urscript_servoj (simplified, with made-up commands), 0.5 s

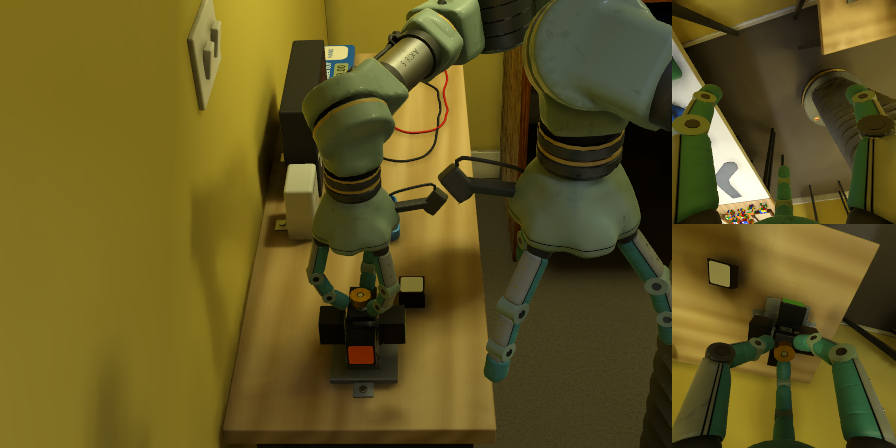R joints 81 9 -82 56 -136 110 133, 621 -63 105, 0 0 -100, 53 85 0, 27, tips 0 -21 146, 19 11 147, -19 10 147. L joints 111 41 -96 94 -114 120 -77, 512 230 305, 0 0 -100, 0 -100 0, 142, tips 0 82 147, 71 -41 147, -71 -41 147. Torso joints 354. Camera 783 786 862, -13 -79 -60, -98 21 -7
right: servoj([1.4224, 0.1560, -1.4373, 0.9725, -2.3773, 1.9202, 2.3157])
right: rq_move(207)
right: set_thumb([0.000, -0.021, 0.146])
right: set_index([0.019, 0.011, 0.147])
right: set_middle([-0.019, 0.010, 0.147])
left: servoj([1.9405, 0.7093, -1.6723, 1.6349, -1.9950, 2.0874, -1.3518])
left: rq_move(0)
left: set_thumb([0.000, 0.082, 0.147])
left: set_index([0.071, -0.041, 0.147])
left: set_middle([-0.071, -0.041, 0.147])
set_torso([0.354])

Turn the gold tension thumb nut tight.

right: servoj([1.4913, 0.1605, -1.6022, 0.9753, -2.1743, 1.7937, 1.1403])
right: rq_move(202)
right: set_thumb([0.000, -0.022, 0.146])
right: set_middle([-0.019, 0.011, 0.146])
